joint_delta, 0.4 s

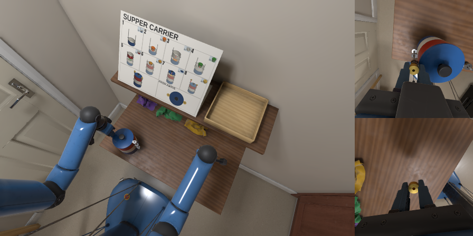R joints 2 6 95 0 -101 -123, 472 -233 148, 0 0 -100, -86 -50 0, 23. L joints 6 -7 115 0 -108 -6, 387 247 182, 0 0 -100, 0 -100 0, 22. Torso joints 842. Base. Camera 293 -184 1037, 36 17 -92, 47 -88 2

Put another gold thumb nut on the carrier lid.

R500500500500500500494 L500500499500501413496 B500500500
